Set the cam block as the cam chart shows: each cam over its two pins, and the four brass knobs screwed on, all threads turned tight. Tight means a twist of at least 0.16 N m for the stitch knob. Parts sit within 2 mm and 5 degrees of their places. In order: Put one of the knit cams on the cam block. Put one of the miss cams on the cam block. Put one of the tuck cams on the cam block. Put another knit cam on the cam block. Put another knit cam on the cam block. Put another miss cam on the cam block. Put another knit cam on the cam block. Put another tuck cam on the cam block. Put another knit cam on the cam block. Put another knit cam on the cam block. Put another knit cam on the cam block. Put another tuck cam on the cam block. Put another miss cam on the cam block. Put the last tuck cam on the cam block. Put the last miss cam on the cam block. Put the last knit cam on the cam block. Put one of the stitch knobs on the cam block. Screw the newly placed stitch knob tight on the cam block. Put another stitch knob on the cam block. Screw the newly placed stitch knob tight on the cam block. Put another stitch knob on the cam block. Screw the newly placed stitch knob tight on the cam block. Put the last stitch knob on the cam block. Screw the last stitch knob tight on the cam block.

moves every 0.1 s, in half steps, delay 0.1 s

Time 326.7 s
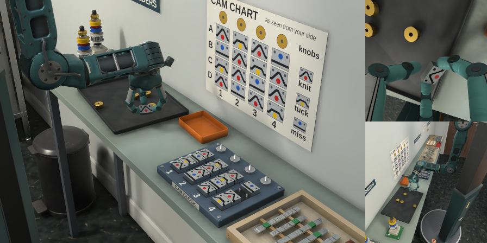C530 R470670567493597525524526406032t500483648i524514651m477513651e424608500

R496502502
hold
hold
R500512500
R500522500
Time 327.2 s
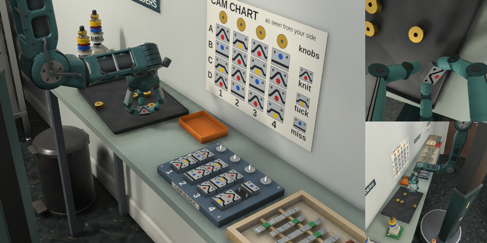C530 R469672568493597525524526406032t500483648i524514651m477513651e424608500

R500522500
R500518500
R500510500
hold
hold
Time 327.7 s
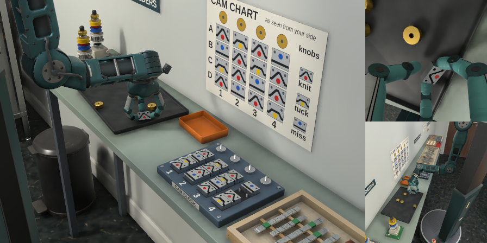C530 R469676568494597525524526406032t500482648i524514651m477513651e424608501

hold
R502498499t500496501i492495497m508495497
Rt500488503i499500500m499500500
R500498500t500484504i506503501m493504501
R500498500t500487503i506504501m493504501
R500496500i506504501m493504501
Ri503502500m497502500
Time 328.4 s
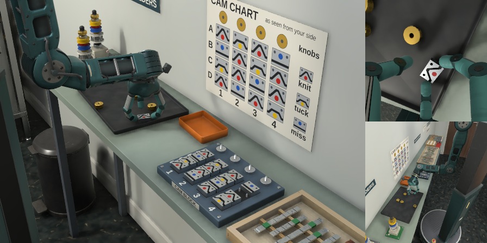C530 R470675568494597525524526406052t500466652i530517652m470517652e424608501

Rt500499500i501500500
Rm501500500
hold
Rt500503500i498499500m502499500
R500496500t500502500
R500490500t500503499i497498499m503499499
R500482500t500501500i500500501m500500501
R500476500t500502500i498499500m502499500
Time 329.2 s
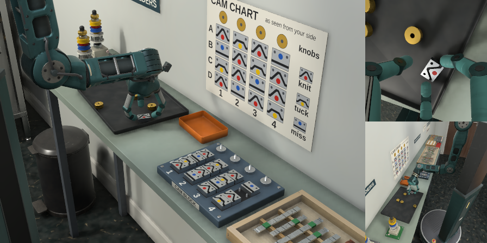C530 R470673568494597525524526406049t500468652i529517652m471517652e424608500

R498478501t500500501i499500501
R498486501t500502499i497498499m503498499
Rt500499500i499500500m501500500
R500502500
R501504502
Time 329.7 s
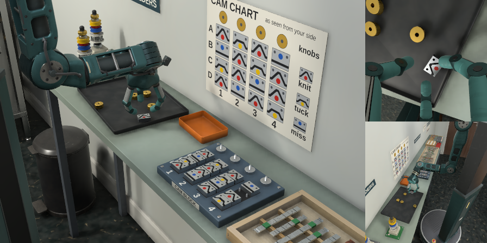C530 R469670568494597525524526406046t500469652i527516652m473516652e423608500

R501504502
hold
hold
hold
R499516503
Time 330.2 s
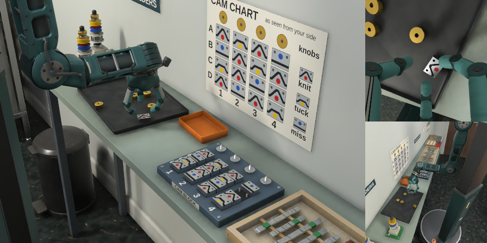C530 R469671568494597525524526406047t500468652i527516652m473516652e424608500

R498528505
R500526504
R501518502
R500510500
hold
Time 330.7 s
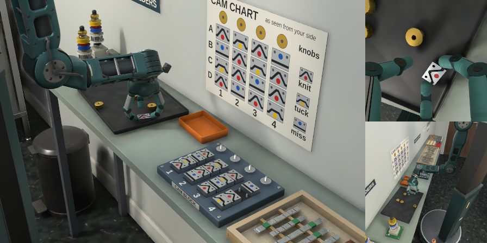C530 R469676569494597525524526406047t500468652i527516652m473516652e425608501

hold
R500502500t500505500i496498500m504498500
hold
R500502500t500505500m504498500
Rt500501499i498499499m502499499
Rt500503498i493496497m507496497
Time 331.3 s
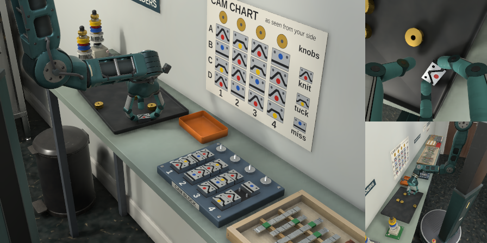C530 R469676569494597525524526406040t500473652i525515652m475515652e425608501

Rt500507497i488493495m512493495
R500492500t500509497i486492494m514492494
R500480500
R500468500
R500464500
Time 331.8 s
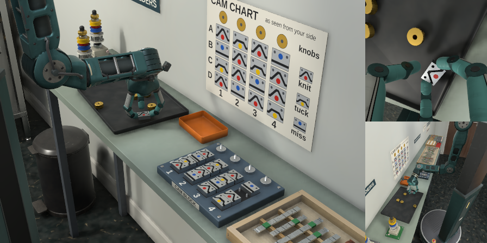C530 R469671569494597525524526406032t500482649i524514652m476514652e424608501

R500474500t500499500m512493495
Ri488493495
Ri489493495m511494495
hold
Ri488493495m512493495
R502498499t500501500i487492495m513492495
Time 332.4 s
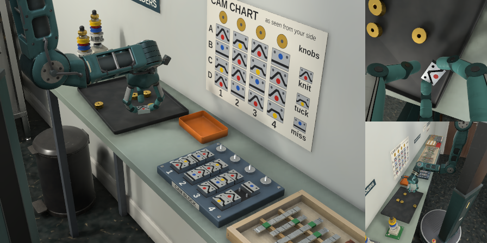C530 R469669569493597525524526406032t500481649i524514652m476514651e424608500

R507492492502502499500
R515484484503504501500
R522478476502508504500m513493495
R530472470500512504500t500499500i488493495m512493495
R538472460500516504500i489494495m511494495
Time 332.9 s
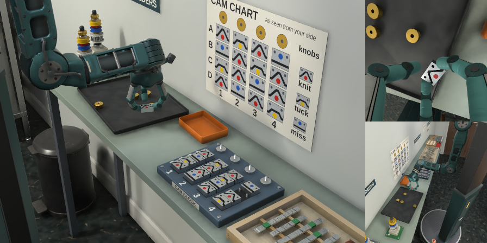C530 R474665564493596527518527405032t500482649i524514652m476514652e423608500

R545472450500520504500t500498501i490494496m510494496
R551476440500524504500
R557480433500526504500i489494495
R561484424497530504500
R565488418497534504500i489494496
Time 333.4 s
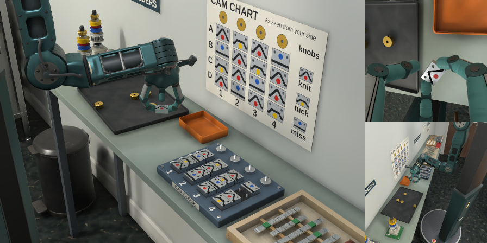C530 R488659547495596528495528404033t500480650i524514652m476514652e425608500

R569492412496536502500
R571494406496536502500
R571496402496536502500
R569500398497536499500i490494496
R567502399496536497500
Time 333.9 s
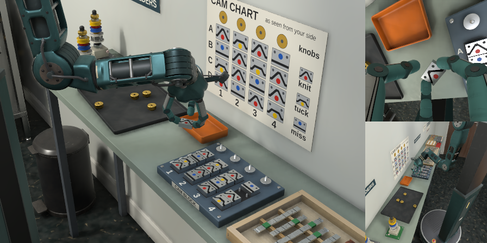C530 R508658519504596527460527412033t500480650i524514652m476514652e433608499

R565504400496536497500
R563506399498536496500
R560510403498534496500
R555512407496532497500
R551514411496530497500
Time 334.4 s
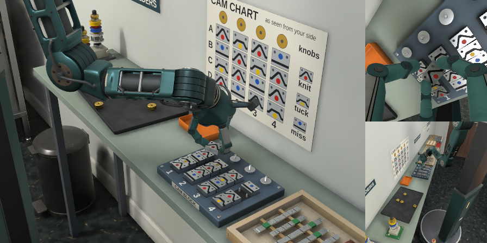C530 R524660493514596523435527429033t500480650i524514652m476514652e443605492

R543516419496528497500
R538520426495526498500
R530524437495522498500
R523524447495518498500
R519520460495514498500
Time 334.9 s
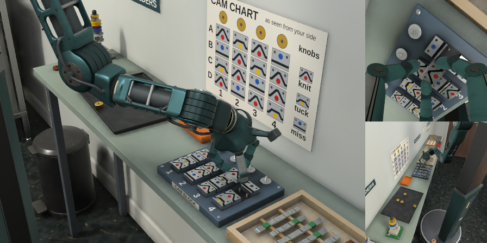C530 R533666475520597517422526443033t500480650i524514652m476514652e450603486

R513516472496512500500
R507510486
R502504495
hold
hold
